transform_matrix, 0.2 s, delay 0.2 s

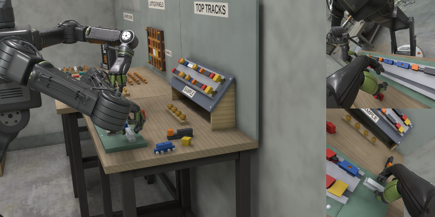R 375 -94 47, 2 1 -100, 100 -1 2, 28, tips 15 25 124, 23 69 125, 6 68 125, -10 40 66, -22 39 59. L 402 219 113, 0 0 -100, 67 74 0, 30, tips 15 -24 124, 24 -69 125, 7 -69 125, -10 -41 66, -22 -39 59. Base. Camera 102 -1449 516, 27 92 -28, 95 -30 -6
right matrix: 0.012 1.000 0.022 0.375 1.000 -0.012 0.006 -0.094 0.006 0.022 -1.000 0.047; gripper: 0.028; thumb: 0.015 0.025 0.124; index: 0.023 0.069 0.125; middle: 0.006 0.068 0.125; ring: -0.010 0.040 0.066; little: -0.022 0.039 0.059
left matrix: -0.742 0.671 0.003 0.402 0.671 0.742 0.000 0.219 -0.003 0.002 -1.000 0.113; gripper: 0.030; thumb: 0.015 -0.024 0.124; index: 0.024 -0.069 0.125; middle: 0.007 -0.069 0.125; ring: -0.010 -0.041 0.066; little: -0.022 -0.039 0.059
base: 0.000 0.000 0.000

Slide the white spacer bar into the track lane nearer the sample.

right matrix: 0.012 1.000 0.022 0.375 1.000 -0.012 0.006 -0.094 0.007 0.022 -1.000 0.045; gripper: 0.022; thumb: 0.015 0.030 0.124; index: 0.023 0.065 0.125; middle: 0.006 0.063 0.125; little: -0.021 0.039 0.060
left matrix: -0.742 0.671 0.003 0.403 0.671 0.742 0.000 0.219 -0.002 0.002 -1.000 0.113; thumb: 0.014 -0.024 0.124; index: 0.024 -0.070 0.125; little: -0.020 -0.039 0.059
